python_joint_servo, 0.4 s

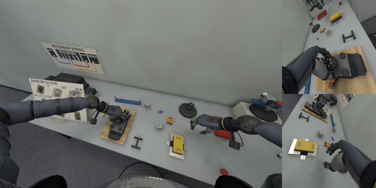R joints 61 97 -93 127 92 -28 -31, 340 -329 144, 0 0 -100, 64 77 -1, 30, tips 15 24 125, 24 70 125, 7 70 125, -10 40 66, -21 39 60. L joints 75 55 -107 106 101 -35 -47, 431 159 86, 0 1 -100, -10 99 1, 62, tips 15 -8 124, 24 -85 126, 7 -85 126, -10 -40 66, -21 -39 60. Torso joints 799. Base. Head 0 48. Camera 129 0 689, 67 0 -74, 0 -100 0
right.servo_j([1.058, 1.699, -1.630, 2.220, 1.605, -0.489, -0.534])
right.gripper.move(0.030)
right.move_thumb(0.015, 0.024, 0.125)
right.move_index(0.024, 0.070, 0.125)
right.move_middle(0.007, 0.070, 0.125)
right.move_ring(-0.010, 0.040, 0.066)
right.move_little(-0.021, 0.039, 0.060)
left.servo_j([1.310, 0.956, -1.872, 1.852, 1.755, -0.610, -0.812])
left.gripper.move(0.062)
left.move_thumb(0.015, -0.008, 0.124)
left.move_index(0.024, -0.085, 0.126)
left.move_middle(0.007, -0.085, 0.126)
left.move_ring(-0.010, -0.040, 0.066)
left.move_little(-0.021, -0.039, 0.060)
torso.move(0.799)
base.move(0.000, 0.000, 0.000)
head.move(0.000, 0.836)

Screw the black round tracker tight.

right.servo_j([1.057, 1.699, -1.631, 2.221, 1.602, -0.487, -0.532])
right.move_index(0.024, 0.069, 0.125)
right.move_ring(-0.010, 0.040, 0.065)
right.move_little(-0.022, 0.040, 0.059)
left.servo_j([1.141, 1.034, -1.730, 2.032, 0.983, -0.580, 0.207])
left.gripper.move(0.063)
left.move_index(0.024, -0.086, 0.126)
